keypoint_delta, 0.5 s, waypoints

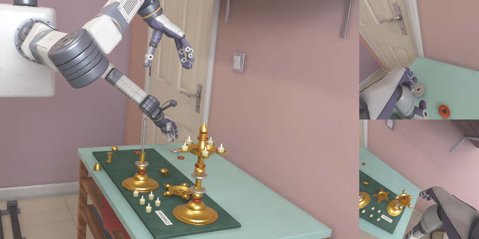R -25 146 1227, 0 100 0, 91 0 41, 96, tips 15 -12 123, 21 106 124, 4 106 125, -13 107 122, -28 104 102. L 27 576 1920, 42 90 -13, -28 -1 -96, 33, tips 16 -14 109, 15 -80 110, 7 -44 74, -10 -40 66, -22 -39 60. Base. Camera 1440, 2 24 97, 100 -8 0

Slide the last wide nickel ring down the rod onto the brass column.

R500500500 L506558532500500502500499502t500500499i500500500m500500499r500500500l500500500 B500500500
